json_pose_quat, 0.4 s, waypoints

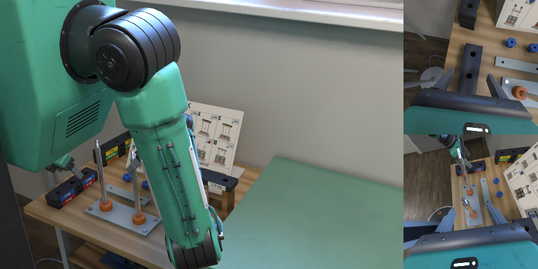R 404 30 239, 2 65 -76, 100 -1 1, 76. L 428 360 88, 50 0 -86, -1 -100 -1, 80. Base. Camera -443 -647 920, 77 42 -48, 48 -88 -1
{"right": {"position": [0.404, 0.030, 0.239], "rotation": [0.240, -0.667, -0.659, -0.251], "gripper": 0.076}, "left": {"position": [0.428, 0.360, 0.088], "rotation": [0.003, -0.966, 0.006, -0.260], "gripper": 0.080}, "base": [0.000, 0.000, 0.000]}

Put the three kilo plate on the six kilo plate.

{"right": {"position": [0.404, 0.030, 0.240], "rotation": [0.241, -0.665, -0.661, -0.252]}, "left": {"position": [0.427, 0.360, 0.068], "gripper": 0.076}}
